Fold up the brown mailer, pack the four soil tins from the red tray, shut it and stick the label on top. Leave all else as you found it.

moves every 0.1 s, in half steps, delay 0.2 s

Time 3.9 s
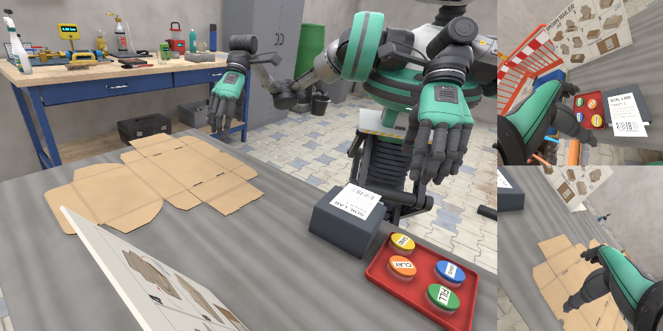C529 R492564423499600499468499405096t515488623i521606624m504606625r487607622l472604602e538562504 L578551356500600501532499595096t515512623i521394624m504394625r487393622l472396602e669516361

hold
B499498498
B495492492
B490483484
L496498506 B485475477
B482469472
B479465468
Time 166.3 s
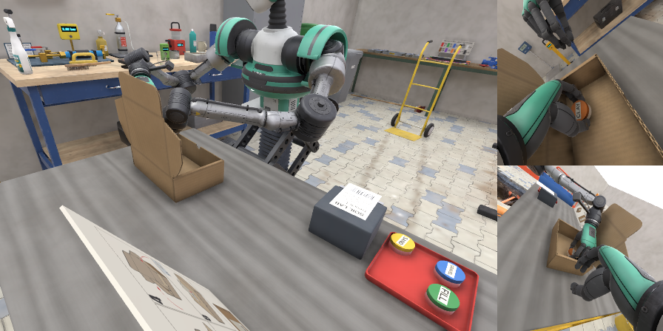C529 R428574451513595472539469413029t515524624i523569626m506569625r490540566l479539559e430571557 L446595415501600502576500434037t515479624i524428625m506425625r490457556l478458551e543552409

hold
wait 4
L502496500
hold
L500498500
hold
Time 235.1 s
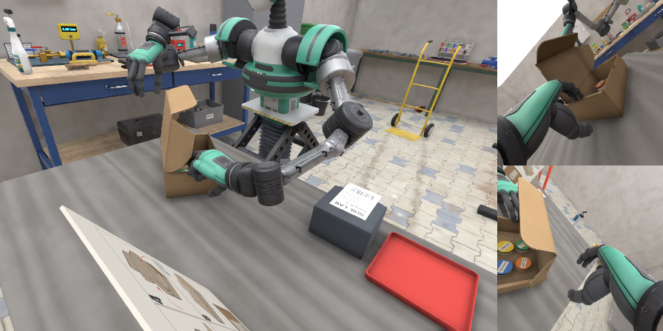C529 R431550443494599488465487407055t515512624i524582625m506582625r490540566l479539559e416543542 L478587383455580539558560444060t516490624i524417625m506415626r490460566l478461560e566556407

R593502534502458516500t501510498i500495499m500496499r500500499l500500499
R594524524506460514500t500501500i500496500m500497500r500500501l500499500 Li499500500
R588548512508464514500t500502500r500500501
R574570498508468514500t500507499i500496499m500497499r500501500
R558584483510472512500t500499501i500499500m500500501 Lm499526494
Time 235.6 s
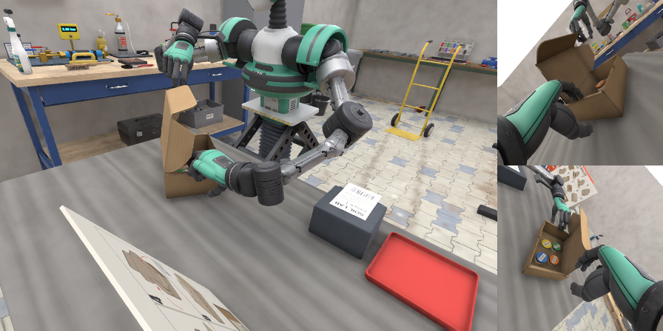C529 R453550453485598486503486401032t515523624i524571625m506571625r490540566l478539559e416544546 L478587383455580539558559444060t516490624i523417625m506415625r490460566l478461560e566556407

R539592469512476510500t500504500i500497500m500498500r500500499l501501500e511528474
R519590458512478510500t500497501i500502501m500500501r500500501e511524474
R497578452510482508500e511518476 Li501500500
R485566454508488506500i500502500 Lm499527495
R485562468506494504500
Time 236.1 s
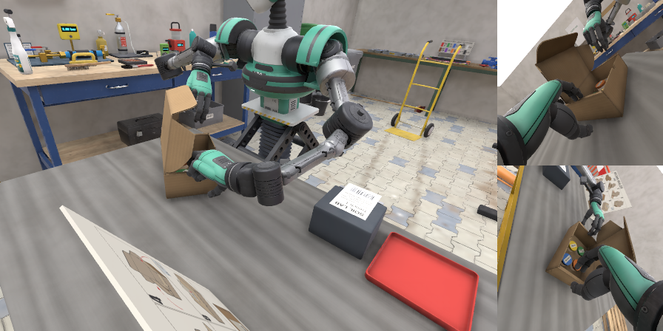C529 R464572448477597490527496404029t515526624i524569625m506570625r490540566l479539559e419550540 L477587383455580539558559444060t516490624i523416625m506414625r490460566l478461560e566556407

R490562484 Li500499500
R494562494500498500500
R496554496
R498532496
Lm499528494
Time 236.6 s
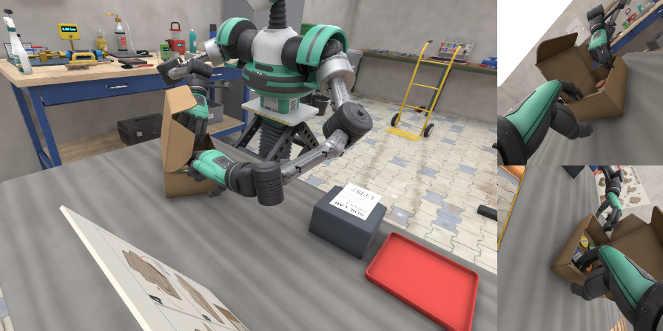C529 R462587443475597492531500405031t515524624i524570625m506570625r490541566l479539560e421555539 L478587383455580539558559444060t516490624i524416625m506414625r490460566l478461560e566556407

hold
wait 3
R500500496
hold
hold
hold
